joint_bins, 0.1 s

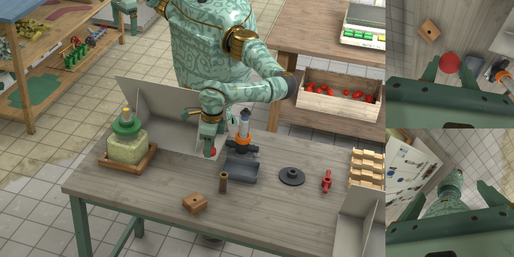R joints 143 29 -95 103 -91 119 -145, 400 -98 1173, 0 0 -100, 0 -100 0, 110. L joints 100 75 -78 89 133 -125 3, 479 500 991, 1 0 -100, -81 -59 -1, 43. Torso joints 263. Base. Camera 1358 1440 2009, -53 -61 -59, -77 63 3

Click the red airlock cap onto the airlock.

128 128 128 128 128 128 128 255 133 120 126 131 133 123 143 76 128 128 128 128
